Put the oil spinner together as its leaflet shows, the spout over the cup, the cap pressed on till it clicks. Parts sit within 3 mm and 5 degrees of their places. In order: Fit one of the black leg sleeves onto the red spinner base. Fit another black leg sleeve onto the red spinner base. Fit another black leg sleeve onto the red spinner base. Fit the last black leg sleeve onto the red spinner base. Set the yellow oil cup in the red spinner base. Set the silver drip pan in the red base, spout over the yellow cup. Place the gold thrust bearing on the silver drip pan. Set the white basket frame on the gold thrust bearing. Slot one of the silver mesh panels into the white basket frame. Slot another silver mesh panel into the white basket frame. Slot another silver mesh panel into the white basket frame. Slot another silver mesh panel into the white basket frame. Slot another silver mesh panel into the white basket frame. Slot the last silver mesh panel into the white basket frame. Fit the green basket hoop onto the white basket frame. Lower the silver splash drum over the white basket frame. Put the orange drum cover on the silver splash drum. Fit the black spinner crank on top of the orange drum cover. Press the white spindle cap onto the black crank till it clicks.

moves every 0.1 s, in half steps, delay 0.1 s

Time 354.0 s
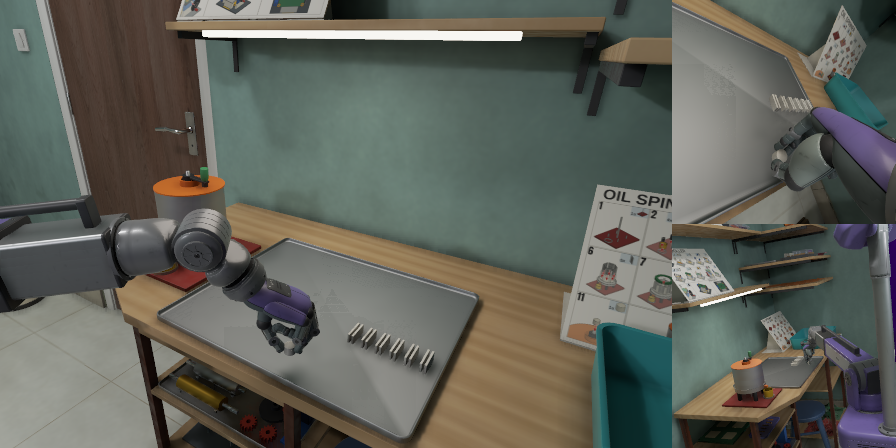C523 R483609382500600500597500523012t515535621i523561623m506562622r492529565l483531557e432563370

R482458521500494500500
R470444536500490500500
R456432557500488500500
R447432572500484500500
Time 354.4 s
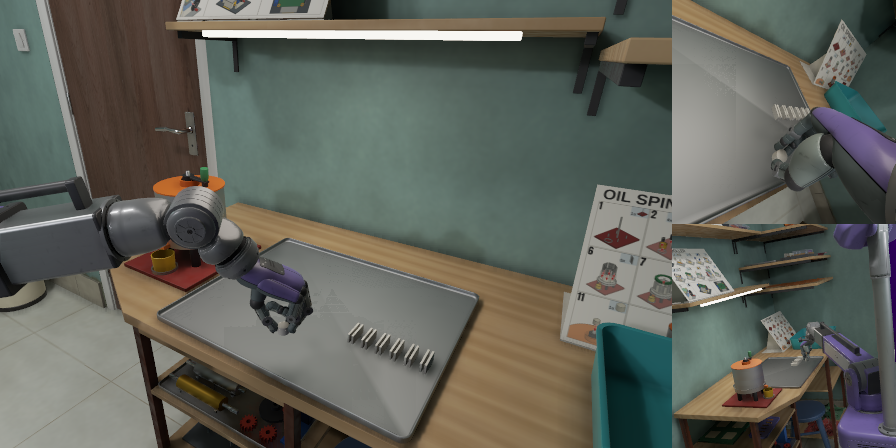C523 R476598391500600500596500529012t515535621i523561623m506562622r492529564l483531557e428554374

R440434580500482500500
R436438584502480501500
R433438587502480501500
R433440587502480501500
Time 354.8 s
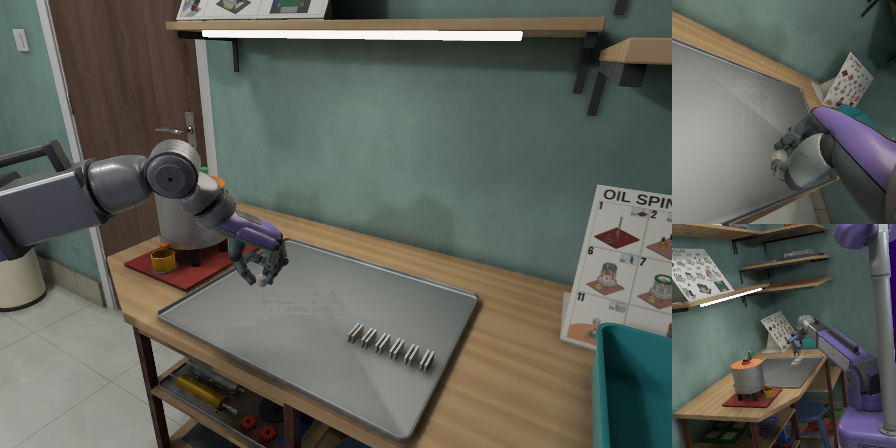C523 R464586407500600500591500541012t515535621i523561623m506562622r492529564l483531557e418545385

R433438587502480501500
R435438587502480501500
R435436587502480501500
R435438587502480501500
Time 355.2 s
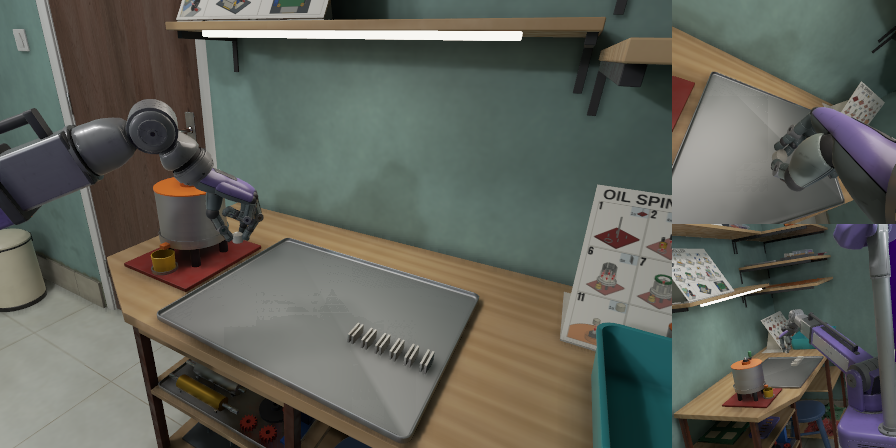C523 R451574424501600501585499553012t515535621i523561623m506562622r492529564l483531557e409535396

R436438585502480501500
R438438586502480501500
R437440588502480501500
R436444590501480503500
